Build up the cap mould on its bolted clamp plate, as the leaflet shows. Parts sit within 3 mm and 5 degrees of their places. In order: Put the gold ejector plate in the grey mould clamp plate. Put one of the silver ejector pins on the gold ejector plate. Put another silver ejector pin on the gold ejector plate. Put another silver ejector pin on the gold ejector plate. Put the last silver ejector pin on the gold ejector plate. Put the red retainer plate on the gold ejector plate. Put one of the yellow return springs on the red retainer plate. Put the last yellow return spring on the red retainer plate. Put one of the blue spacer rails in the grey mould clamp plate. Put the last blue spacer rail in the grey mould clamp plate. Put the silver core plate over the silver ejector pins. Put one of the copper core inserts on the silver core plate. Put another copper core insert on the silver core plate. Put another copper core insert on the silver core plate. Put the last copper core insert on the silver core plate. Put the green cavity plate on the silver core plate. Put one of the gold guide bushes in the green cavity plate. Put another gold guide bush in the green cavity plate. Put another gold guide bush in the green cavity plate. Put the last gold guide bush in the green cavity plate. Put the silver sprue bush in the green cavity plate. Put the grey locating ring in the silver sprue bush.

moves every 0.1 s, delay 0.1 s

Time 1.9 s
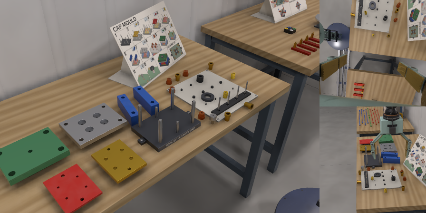C536 R613610596500600500435500576176e657443524

hold
R500501500
R500506500e500506500
R500512500e500513500
R500518500e500519500
R500522500e500521501
R500527500e498523503
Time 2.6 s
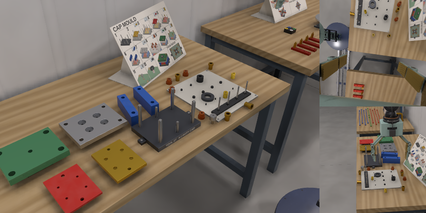C536 R613616596500600500435500576176e656450524

R500525500e499522502
R500522500e500521500
R500520500e500521499
R500521500e500521500
R500520500e500520500
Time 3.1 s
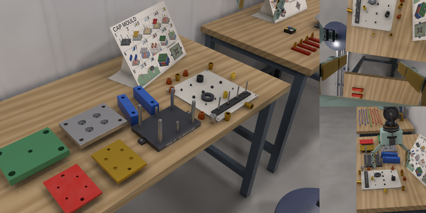C536 R613628596500600500435500576176e656461525

R500519500e501520499
R500522500e500521500
R500521500e500521500
R500520500e500520499
R500519500e501520499
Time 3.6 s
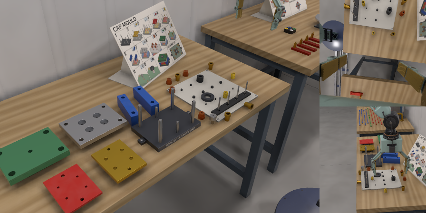C536 R613639596500600500435500576176e656472525

R500521500e500521500
R500521500e500521500
R500520500e500521499
R500520500e501521499
R500518500e501520498
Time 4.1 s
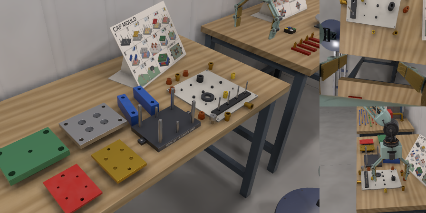C536 R613651596500600500435500576176e656483525

R500513500e502517497
R500506500e502509497
hold
hold
hold
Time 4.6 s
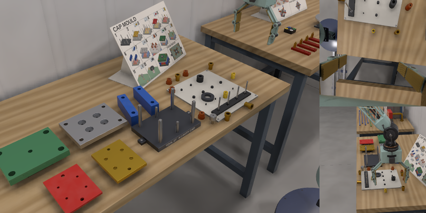C536 R613654596500600500435500576176e657488523

hold
R500499500500500500460
R499493499
R497485497
R489481487500501500500
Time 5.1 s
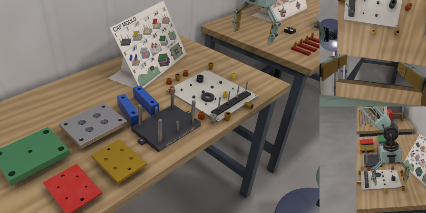C536 R613652596500600500435500576168e657486521

R479483476500502500500
R470490465500504500500
R465497459499506500500
R462503457499509500500
R462504456499510500500
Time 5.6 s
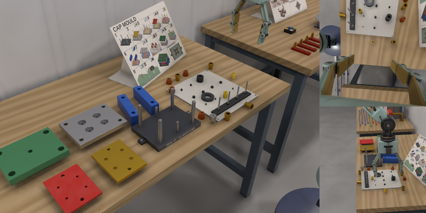C536 R599647580500600501441499581136e652483510

R462504456499512501500
R462505456498513501500
R462505456498513502500
R462505456498513502500
R462504456498513502500
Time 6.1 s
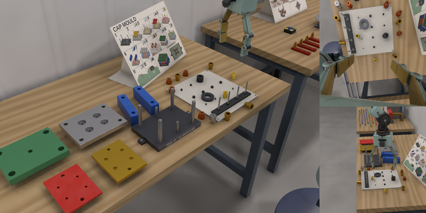C536 R578649558501600502461499592136e642483500

R462505456498513501500
R462505456498513501500
R462505456498513502500
R462506456498513502500
R462505456498513502500
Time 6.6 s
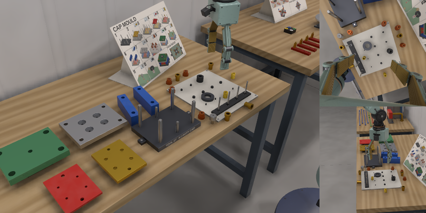C536 R558651535501600502484499599136e631486491

R461505456498513502500
R462505456498513502500
R461505456498513502500
R461505456498513502500
R462505456498513501500
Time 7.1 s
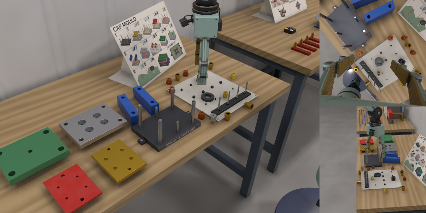C536 R538653512501600502509498600136e618490481

R462506456498513501500
R461505457498513502500
R462505457498513502500
R461505456499513502500
R461506456499513502500
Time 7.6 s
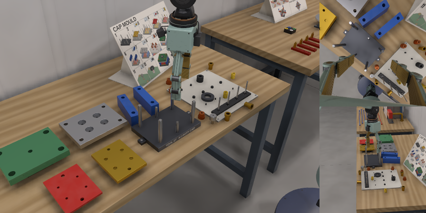C536 R518655489501600501533498594136e605497471

R462505456498513502500
R462505457498513502500
R461505457499513502500
R461506457499513501500
R461506456498513501500
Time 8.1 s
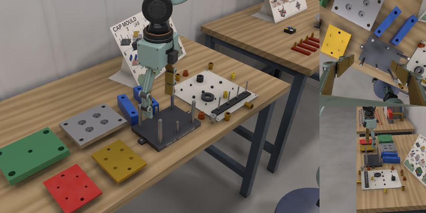C536 R497657466501600502555498583136e591507460

R461506456498513502500
R462508457499512502500
R462511458499511502500
R463518459499508502500
R467523463499506502500
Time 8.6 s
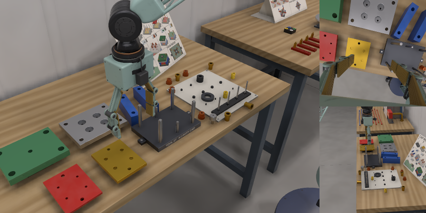C536 R477661444502600501572498569136e577521448

R475530473499504502500
R484531483
R492525493
R497518499
R500510501
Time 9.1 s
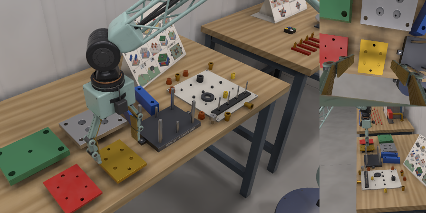C536 R468675433502600501576498565136e568532443

R500505501
hold
hold
R500501500
hold
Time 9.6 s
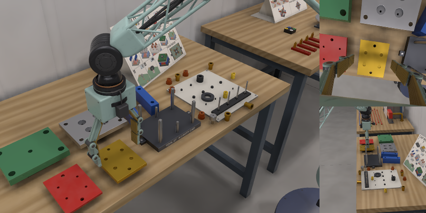C536 R468677433500600500575500566136e568532443

R500502500
R501506499
R501512499
R501516499
R500517499
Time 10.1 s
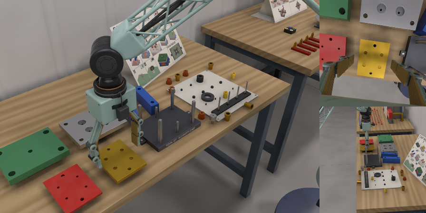C536 R468680433500600500575499566136e567534443

R500513499
R500508500
hold
hold
hold
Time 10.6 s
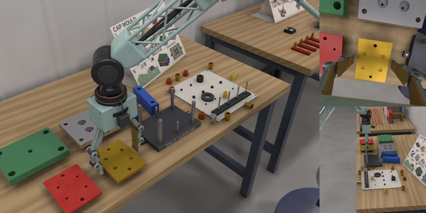C536 R468685433500600500575500566136e566535443

R500500500500500500460
R500500500500500500460
R499500500500500500460
R499500500500500500460
R500500500500500500460
R500500500500500501490
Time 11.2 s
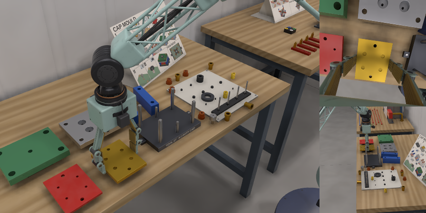C536 R468685433500600500575499566115e565535443

R500499500500500501490
R500493500500500500490
R500484500
R500467500
R502453502
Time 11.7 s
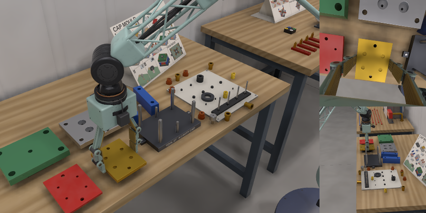C536 R468681433500600500575500566115e568532443

R506447506
R511449513
R517457522
R524464530
R529475535
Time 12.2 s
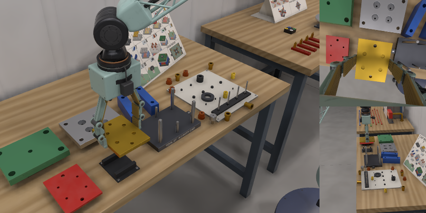C536 R473657440499600500575501566115e581517448

R532484539
R533493541
R534497541
R534501541
R534504541
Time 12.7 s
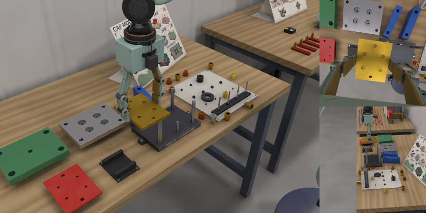C536 R491652460499600499575501566115e593505459

R533509540
R531515537
R526524532
R520530525
R512531514
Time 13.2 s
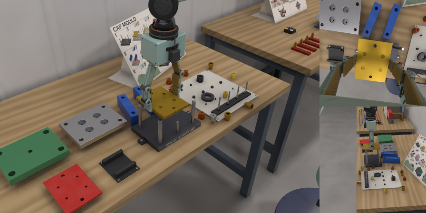C536 R507661479499600499575501566115e598502469

R505527505
R501518500
R500511499
R500504499
R500502500
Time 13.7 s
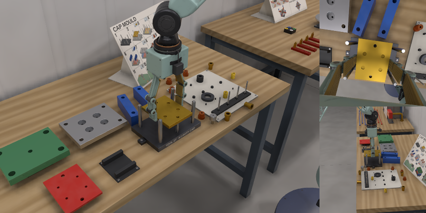C536 R509672481500600500575499566115e593506470

hold
hold
hold
hold
R500499500499500500500
R500501500
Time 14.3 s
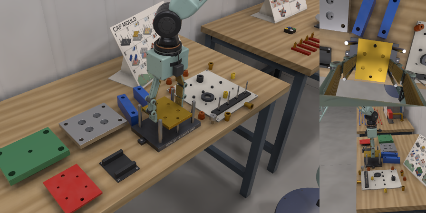C536 R509673481500600500575500566115e593506470

R500503501
R500505500
R500507500
R500514500
R500519500
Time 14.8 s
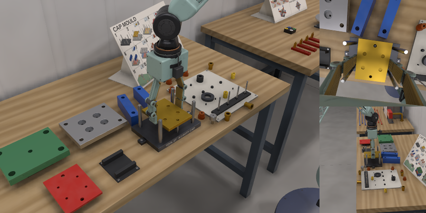C536 R509676482500600499575500566115e590508471

R500521500
R500517500
R501512500
R500505500
R500500500
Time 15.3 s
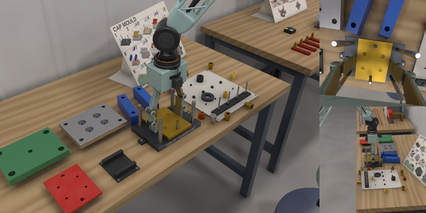C536 R509686482500600500575500566115e585513471

hold
hold
R500500500500500500510
hold
R500499500
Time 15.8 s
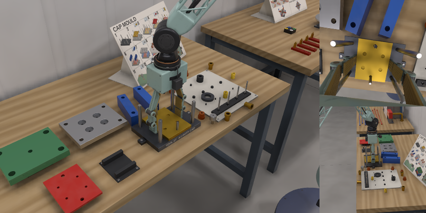C536 R509686482501600500576500566119e585513471

R501497500
R501491500
R502483501
R508471504
R516462507
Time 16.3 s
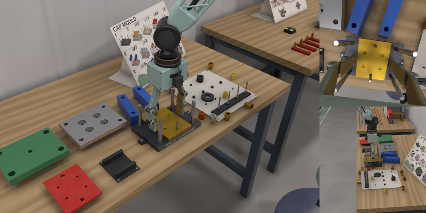C536 R509681482500600500575500566126e590508471

R527460511
R535465515
R541472519
R544475520
R546479520
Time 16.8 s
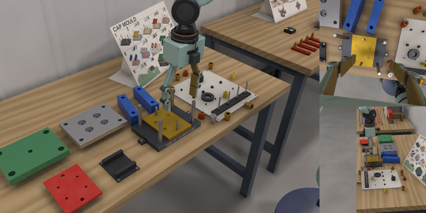C536 R526663489499600500575501566126e611493474

R547482521
R548486522
R548489522
R546497520
R541505518501501498500
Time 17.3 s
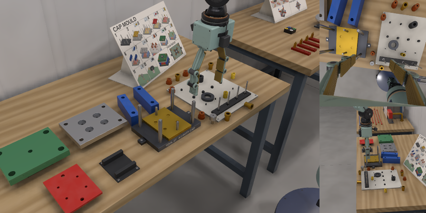C536 R551655499498600499575502566126e630483477

R529516513
R518521507
R507521503
R502514501
R500508500
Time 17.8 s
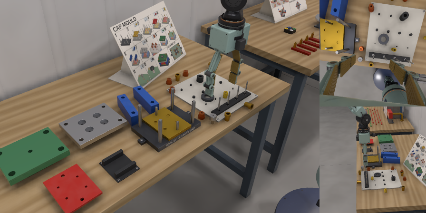C536 R562663504499600499576501565126e629484480

R500505500
hold
hold
hold
R500502500500500500460
R500504500500500500460
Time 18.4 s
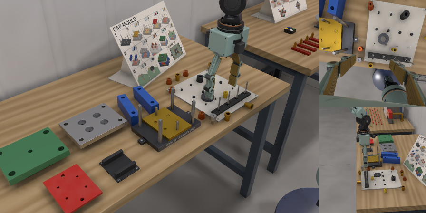C536 R562664504500600500576500565126e628485481

R500506500500500500460
R500506500500500500460
R500506500500500500460
R500505500500500500460
R500505500500500500460
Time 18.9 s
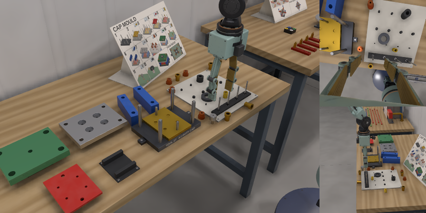C536 R562667504500600500576500565074e625486482

R500506500500500500460
R500507500500500500474
R500508500
R500511500
R500514500
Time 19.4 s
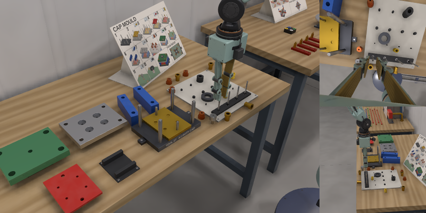C536 R562672504500600500576500565026e622488483

R500513500
R500509500
hold
hold
hold
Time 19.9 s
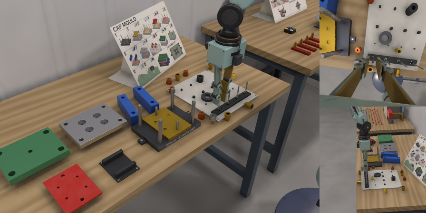C536 R562676504500600500576500565026e619490484

R500500500500500500474
hold
hold
hold
hold
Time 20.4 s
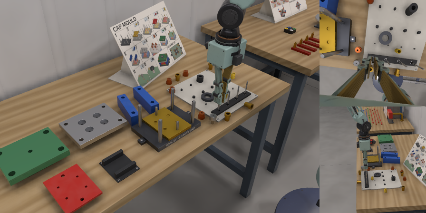C536 R562676504500600500576500565005e619490484

hold
R500495500
R500487500
R497474498
R491461495
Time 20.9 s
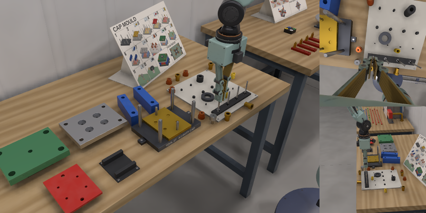C536 R561670504500600500576500565004e623487482

R482454491
R473456485
R463464480
R457470477
R453477476
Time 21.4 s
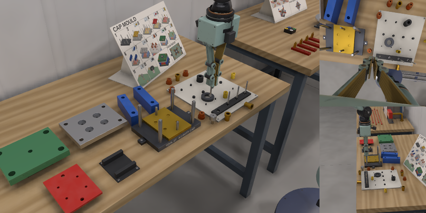C536 R546649496501600501576499565004e629484474

R452484474
R452495474
R455508476
R463524480
R474539486
